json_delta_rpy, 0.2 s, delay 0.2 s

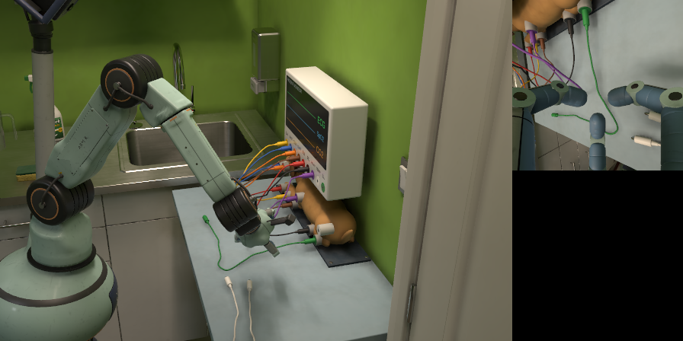R 456 -127 121, 43 57 -70, -53 -47 -70, 26, tips 0 -21 132, 18 10 133, -18 10 133. Camera 130 -1302 887, 23 88 -43, 97 -25 -1

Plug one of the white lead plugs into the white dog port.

{"arm": {"position": {"x": -19.8, "y": -28.8, "z": -23.7}, "rotation": {"roll": -3.5, "pitch": -0.1, "yaw": 8.4}}}
